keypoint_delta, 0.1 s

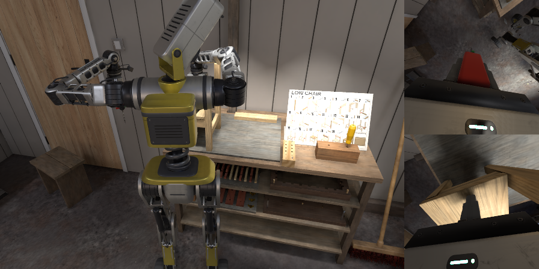R -41 617 1438, 8 100 -3, 94 -8 -34, 0. L -446 544 1253, 0 100 0, 45 0 -89, 42. Base. Camera 1620, -2 53 85, 100 4 0

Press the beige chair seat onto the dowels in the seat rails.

R500511500500500500500500500 L500499500495500508505500491
